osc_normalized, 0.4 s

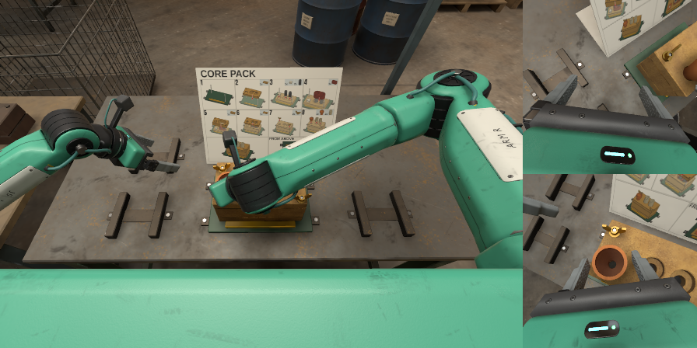R 425 83 167, 50 34 -80, 55 -83 0, 74. L 506 264 174, 41 -40 -82, -70 -72 0, 110. Base. Head 0 57. Camera 125 2 672, 54 0 -84, 0 -100 0

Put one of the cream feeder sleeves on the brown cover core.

[-0.015, -0.001, 0.211, 0.000, 0.000, 0.000, -0.34, 0.000, 0.000, 0.000, 0.000, 0.000, 0.000, -1.00, 0.000, 0.000, 0.000, 0.000, 0.000]
